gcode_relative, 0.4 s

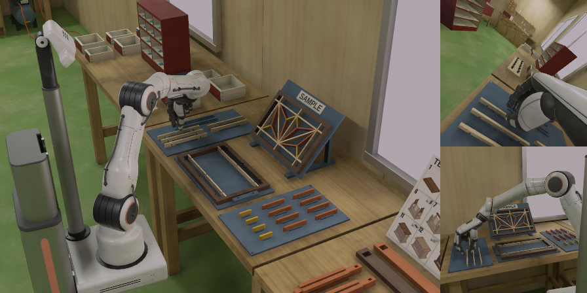R 444 558 51, -1 11 -99, -11 99 11, 12, tips 22 50 177, 34 83 178, 8 84 178, -14 57 94, -30 55 85. Base. Camera -160 -1535 1233, 30 80 -51, 93 -36 -2

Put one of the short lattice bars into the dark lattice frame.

G91 G1 X-1.2 Y-0.1 Z-15.0 A0.0 B0.0 C0.0 S12.3
